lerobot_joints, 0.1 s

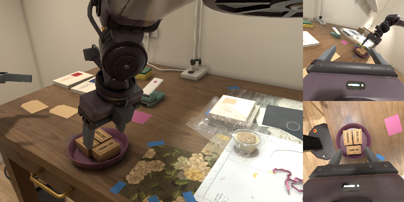R joints 90 72 -106 124 -56 2 -119, 390 -186 816, 8 39 -92, 98 -19 0, 72. L joints -38 60 -4 129 -10 23 -123, 380 111 885, 52 -85 -7, -78 -51 36, 110. Torso joints 651. Camera 93 -513 1107, 73 51 -45, 56 -83 -3
{"right_j1.pos": 90.2, "right_j2.pos": 71.9, "right_j3.pos": -106.4, "right_j4.pos": 124.1, "right_j5.pos": -55.6, "right_j6.pos": 2.1, "right_j7.pos": -119.1, "right_grip.pos": 65, "left_j1.pos": -37.9, "left_j2.pos": 60.3, "left_j3.pos": -3.9, "left_j4.pos": 128.6, "left_j5.pos": -10.1, "left_j6.pos": 23.0, "left_j7.pos": -122.9, "left_grip.pos": 100, "t1.pos": 651.4}

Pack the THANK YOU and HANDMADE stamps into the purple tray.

{"right_j1.pos": 94.4, "right_j2.pos": 76.2, "right_j3.pos": -103.3, "right_j4.pos": 125.6, "right_j5.pos": -61.8, "right_j6.pos": 7.1, "right_j7.pos": -119.5, "right_grip.pos": 90, "left_j1.pos": -37.9, "left_j2.pos": 60.3, "left_j3.pos": -3.9, "left_j4.pos": 128.6, "left_j5.pos": -10.1, "left_j6.pos": 22.9, "left_j7.pos": -122.9, "left_grip.pos": 100, "t1.pos": 651.3}
